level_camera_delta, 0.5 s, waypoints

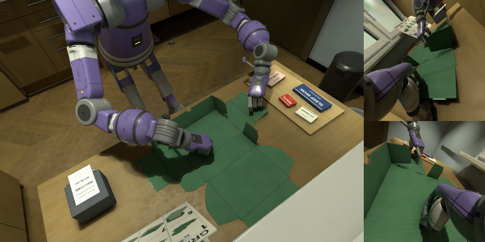R 7 725 403, 1 100 5, 99 -2 13, 0, tips 18 42 105, 20 52 106, 6 45 63, -10 43 56. L 242 719 604, 8 98 -18, 41 14 90, 33, tips 14 -13 109, 15 -79 110, 6 -43 74, -10 -41 66. Base. Camera 722, -7 79 60, 100 9 0

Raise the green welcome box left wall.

R498515500500500502501t504521485i504482487m500499501r500500500 L494497494497500504501t501500502i500499501m500499499r500500500 B500500500
